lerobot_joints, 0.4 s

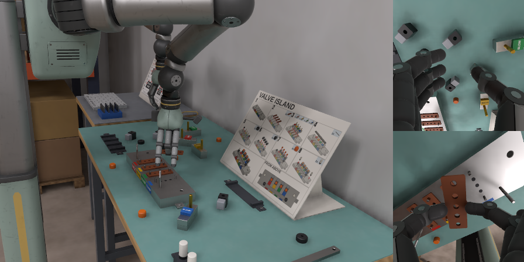R joints 98 37 -126 136 -62 -17 -58, 325 -175 109, 0 0 -100, -48 -87 0, 22, tips 0 -23 129, 23 91 138, 0 16 131, -23 90 138. L joints 101 46 -116 118 -71 -2 -30, 447 229 155, 0 0 -100, 99 -17 0, 35, tips 0 27 145, 23 -26 147, 0 -25 147, -23 -26 147. Torso joints 871. Base. Camera -54 -1141 534, 41 85 -32, 90 -42 4
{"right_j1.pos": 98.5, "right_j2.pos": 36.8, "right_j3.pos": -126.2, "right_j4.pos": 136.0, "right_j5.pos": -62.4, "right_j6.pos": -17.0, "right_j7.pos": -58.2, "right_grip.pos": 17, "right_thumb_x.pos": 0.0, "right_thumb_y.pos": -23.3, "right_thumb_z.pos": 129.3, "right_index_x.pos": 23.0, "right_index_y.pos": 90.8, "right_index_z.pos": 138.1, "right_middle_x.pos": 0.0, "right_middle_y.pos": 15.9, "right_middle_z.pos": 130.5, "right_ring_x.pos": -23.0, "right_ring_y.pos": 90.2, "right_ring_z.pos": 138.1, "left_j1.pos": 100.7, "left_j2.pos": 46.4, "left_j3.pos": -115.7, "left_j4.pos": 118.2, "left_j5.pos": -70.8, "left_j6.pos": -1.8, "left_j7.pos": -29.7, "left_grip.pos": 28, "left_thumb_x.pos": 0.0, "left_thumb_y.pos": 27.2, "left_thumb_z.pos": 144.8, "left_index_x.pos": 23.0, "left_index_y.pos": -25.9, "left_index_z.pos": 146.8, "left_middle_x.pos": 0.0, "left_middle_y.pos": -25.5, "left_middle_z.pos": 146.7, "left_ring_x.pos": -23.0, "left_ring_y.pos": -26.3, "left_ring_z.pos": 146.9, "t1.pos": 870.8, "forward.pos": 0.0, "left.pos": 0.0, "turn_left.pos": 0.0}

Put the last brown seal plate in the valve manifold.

{"right_j1.pos": 89.3, "right_j2.pos": 44.3, "right_j3.pos": -125.8, "right_j4.pos": 136.1, "right_j5.pos": -63.6, "right_j6.pos": -26.1, "right_j7.pos": -93.1, "right_grip.pos": 6, "right_thumb_x.pos": 0.0, "right_thumb_y.pos": -21.1, "right_thumb_z.pos": 128.5, "right_index_x.pos": 23.0, "right_index_y.pos": 91.1, "right_index_z.pos": 137.9, "right_middle_x.pos": 0.0, "right_middle_y.pos": 11.9, "right_middle_z.pos": 128.6, "right_ring_x.pos": -23.0, "right_ring_y.pos": 91.0, "right_ring_z.pos": 137.6, "left_j1.pos": 101.0, "left_j2.pos": 46.2, "left_j3.pos": -116.3, "left_j4.pos": 118.0, "left_j5.pos": -70.4, "left_j6.pos": -1.7, "left_j7.pos": -29.7, "left_grip.pos": 28, "left_thumb_x.pos": 0.0, "left_thumb_y.pos": 27.1, "left_thumb_z.pos": 144.9, "left_index_x.pos": 23.0, "left_index_y.pos": -26.1, "left_index_z.pos": 146.9, "left_middle_x.pos": 0.0, "left_middle_y.pos": -25.7, "left_middle_z.pos": 146.8, "left_ring_x.pos": -23.0, "left_ring_y.pos": -25.9, "left_ring_z.pos": 146.9, "t1.pos": 871.3, "forward.pos": 0.1, "left.pos": -0.1, "turn_left.pos": 0.0}
